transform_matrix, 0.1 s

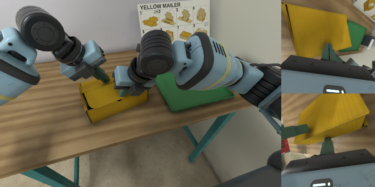R 528 -57 932, 38 36 -85, 7 -93 -36, 0. L 571 -11 973, 19 -46 -87, -4 -89 46, 0. Base. Head -17 46. Camera 209 -23 1255, 67 -20 -72, -29 -96 0
right matrix: 0.920 0.073 0.384 0.528 -0.075 -0.931 0.357 -0.057 0.384 -0.358 -0.851 0.932; gripper: 0.000
left matrix: 0.980 -0.039 0.194 0.571 0.056 -0.886 -0.460 -0.011 0.190 0.461 -0.867 0.973; gripper: 0.000
base: 0.000 0.000 0.000
head: -0.295 0.802

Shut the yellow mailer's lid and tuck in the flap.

right matrix: 0.918 0.072 0.390 0.533 -0.078 -0.931 0.356 -0.057 0.389 -0.358 -0.849 0.936
left matrix: 0.982 -0.037 0.185 0.573 0.053 -0.886 -0.461 -0.011 0.181 0.462 -0.868 0.975; gripper: 0.005
head: -0.294 0.803
